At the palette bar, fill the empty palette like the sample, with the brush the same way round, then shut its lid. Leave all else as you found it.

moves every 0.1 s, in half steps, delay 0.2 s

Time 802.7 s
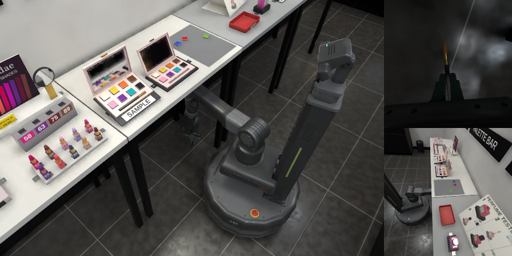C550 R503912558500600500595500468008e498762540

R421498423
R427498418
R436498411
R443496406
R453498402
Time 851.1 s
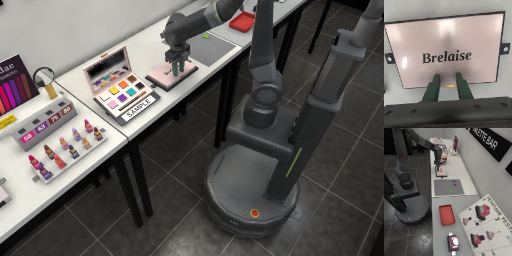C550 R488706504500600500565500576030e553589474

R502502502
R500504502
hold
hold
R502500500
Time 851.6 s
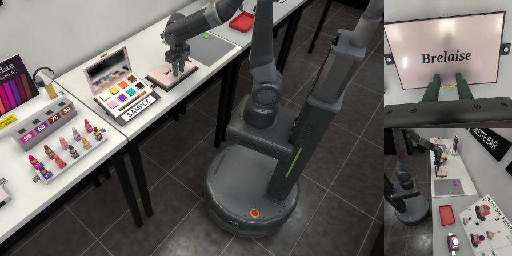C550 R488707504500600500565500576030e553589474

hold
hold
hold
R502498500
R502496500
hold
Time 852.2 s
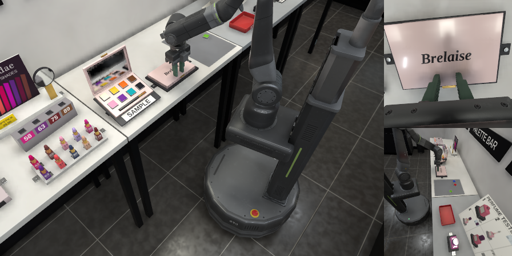C550 R488707504500600500565500576030e553589474

hold
R500498500
hold
hold
hold
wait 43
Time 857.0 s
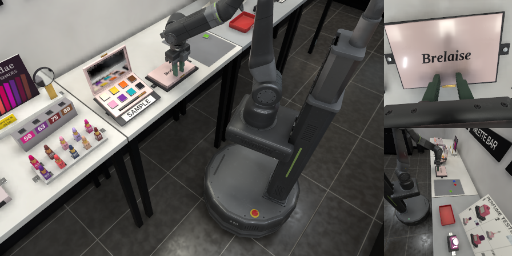C550 R488706504500600500565500576030e553589474

hold
hold
hold
hold
hold
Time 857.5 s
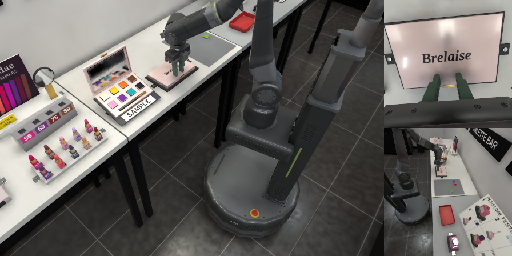C550 R488706504500600500565500576030e553589474

hold
hold
hold
hold
hold
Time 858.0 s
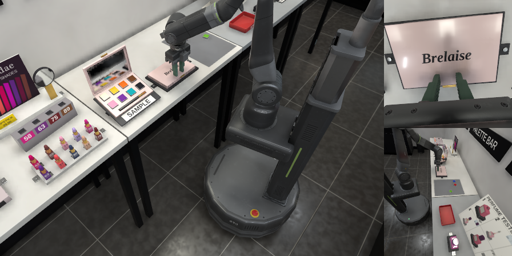C550 R488706504500600500565500576030e553589474

hold
hold
hold
hold
hold
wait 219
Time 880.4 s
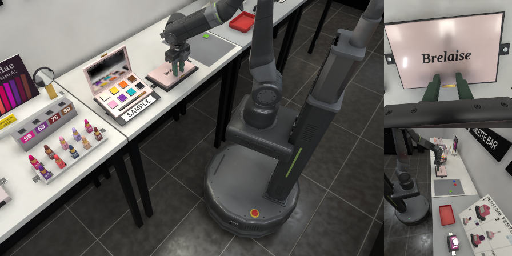C550 R488706504500600500565500576030e553589474

hold
hold
hold
hold
hold
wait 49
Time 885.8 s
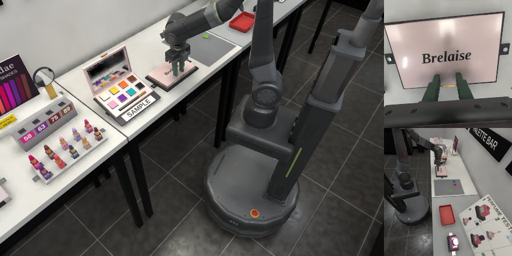C550 R488706504500600500565500576030e553589474

hold
hold
hold
hold
hold
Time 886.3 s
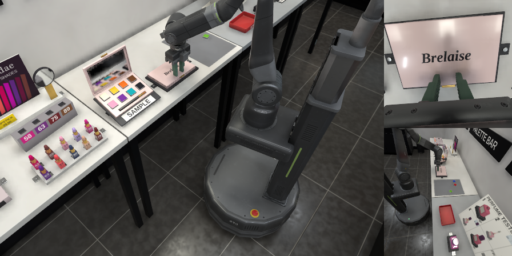C550 R488706504500600500565500576030e553589474

hold
hold
hold
hold
hold
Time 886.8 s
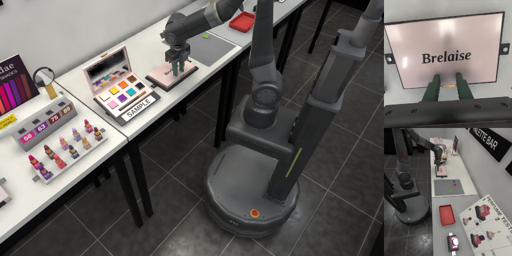C550 R488706504500600500565500576030e553589474

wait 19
R502490500
R500484498500500502500
R495486497500500510500
R491494495499500518500
R490498498499500522500
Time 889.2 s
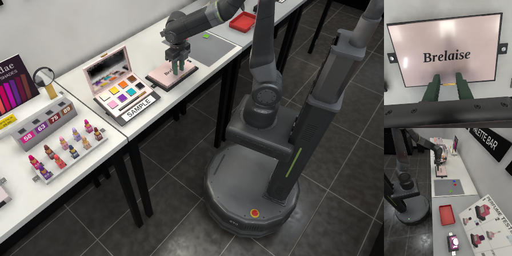C550 R487704504497600500565502576030e555589473

R485500494499500522500
R464500487498500514500
R442498480
R432500476
R432500476
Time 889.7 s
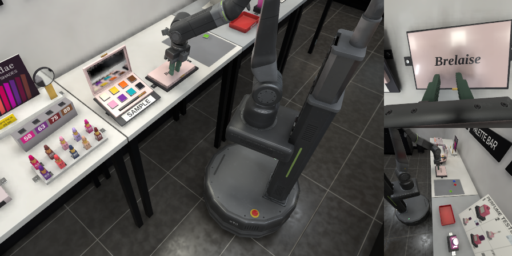C550 R479704501483599499564512576030e556589473

R440500479
R453498483
R468498489
R481500497
R504502512
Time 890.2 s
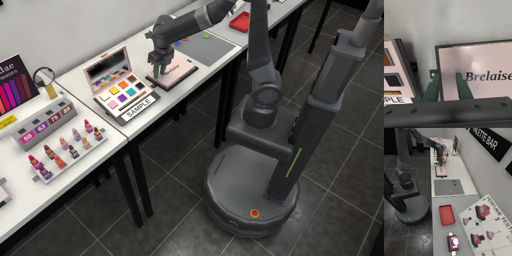C550 R465704496483599499564512576030e545591472

R522502527
R532504536
R531506534
R524504527
R517500518
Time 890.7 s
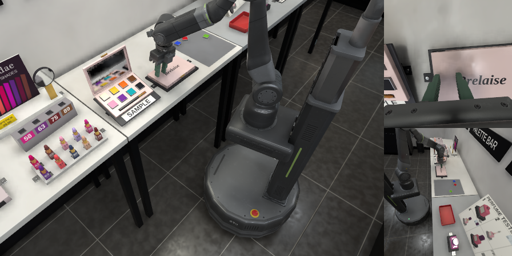C550 R469705502483599498564512576030e547591474

R509500507
R504500501
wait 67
R502496500
R502492500
R493494491
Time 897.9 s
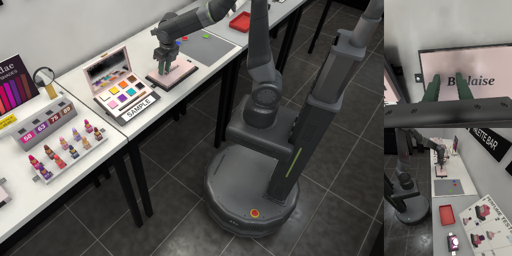C550 R471705505483599499564512576030e547591475

R481498481
R469500470
R464498465
R471498470
R483500484
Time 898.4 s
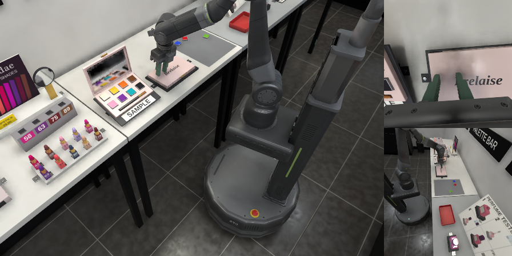C550 R466705500483599499564512576030e545592473

R505502505500498502500
R524504525
R532504536
R532506536
R524504527
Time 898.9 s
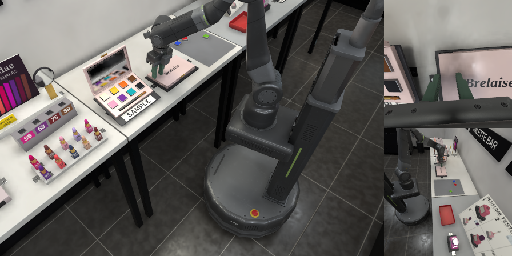C550 R466705500482598499564512576030e545592474

R519504519
R512504510
hold
hold
hold
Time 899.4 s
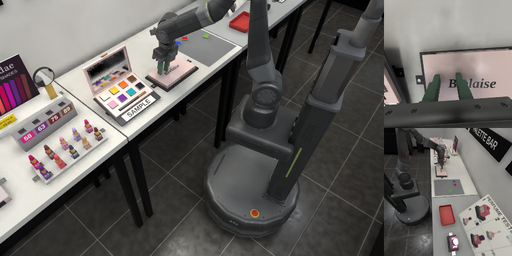C550 R470705505482598498563513576029e547591475

hold
hold
hold
hold
hold
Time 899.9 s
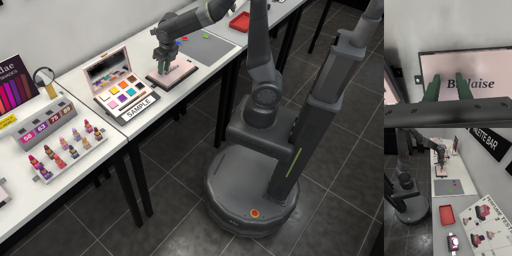C550 R470706505482598499564512576030e547591475

hold
hold
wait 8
R502496500
R504490497
R511492490
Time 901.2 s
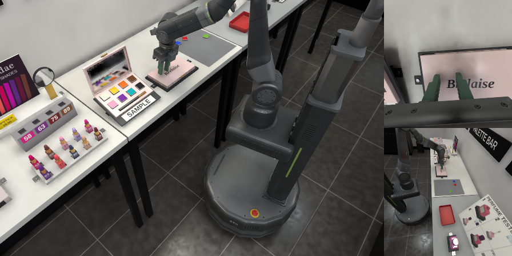C550 R470706505482598499564512576030e547591475

R522496483
R534498473
R540498468
R532498471
R520500483
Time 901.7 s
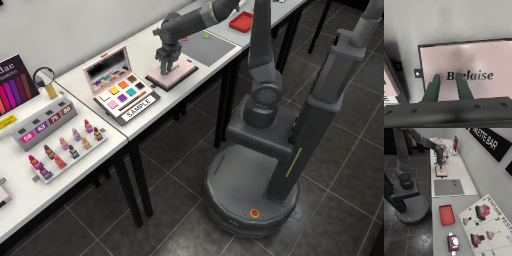C550 R475705501482598499564512576030e554589473

R496502503
R475504522
R466506531
R466508529
R475504522
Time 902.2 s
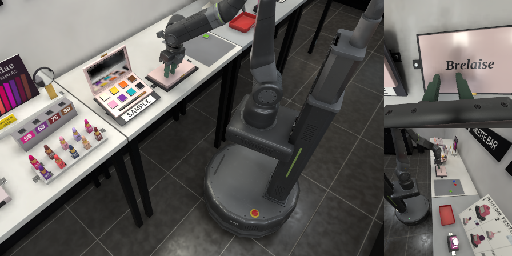C550 R475705501482598499564512576030e551590474

R480504517
R489502510
hold
R498502502
hold
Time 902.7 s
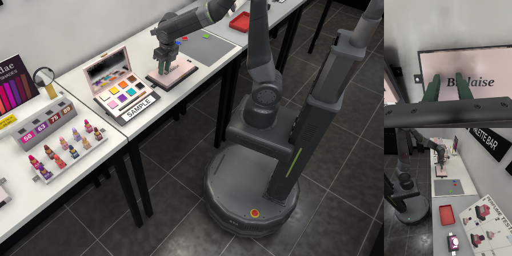C550 R470706505483599498564512576030e547591475

hold
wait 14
R500496500
R502490502
R510492511
R519496521
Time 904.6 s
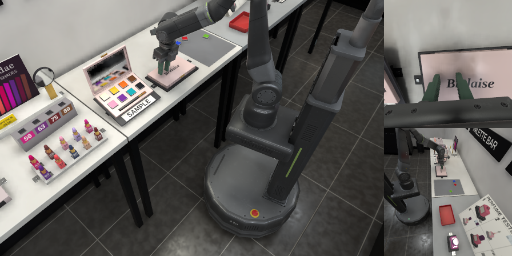C550 R470705506483598499564512576030e547591475

R529498532
R536498537
R529498530
R517500518
R497502496
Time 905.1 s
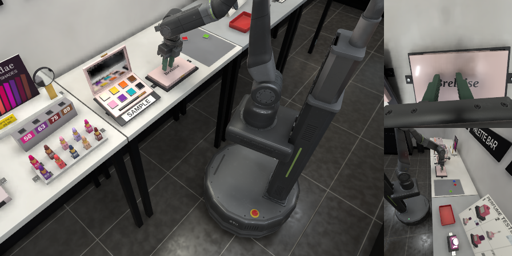C550 R476704513482598498564513576030e551590477

R480504475
R470506464
R472506464
R478504473
R485502482
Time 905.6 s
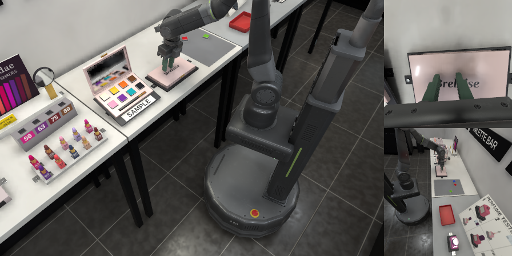C550 R473706509483598499564512576030e548591476

R492502489
hold
hold
hold
hold
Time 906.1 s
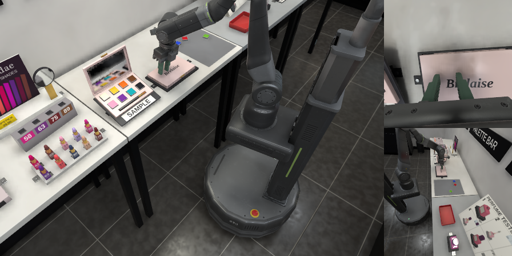C550 R470706506483598499564512576030e547591475

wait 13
R500496500
R498492502
R491492509
R480496517
R468498527
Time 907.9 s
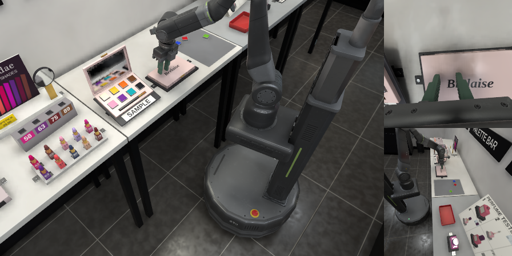C550 R469705506482598499564512576030e547591475

R464498532
R470500529
R482500517
R505500495
R527502478
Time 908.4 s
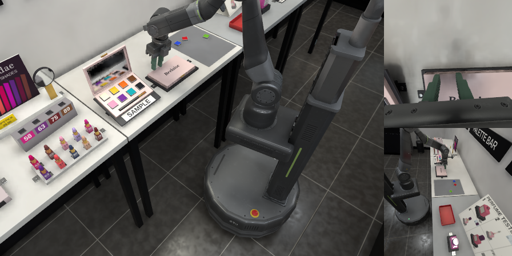C550 R462705513483598498564512576030e539594479

R538504468
R536506470
R529504477
R522502483
hold
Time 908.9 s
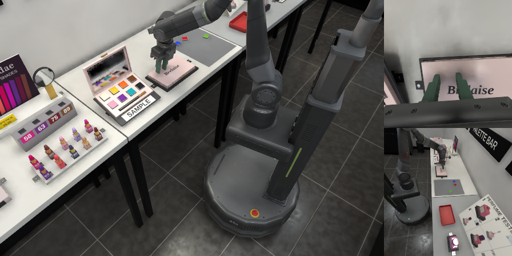C550 R469705507482598499563512576030e546591476

R505502495
hold
hold
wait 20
R502496500
R504492497
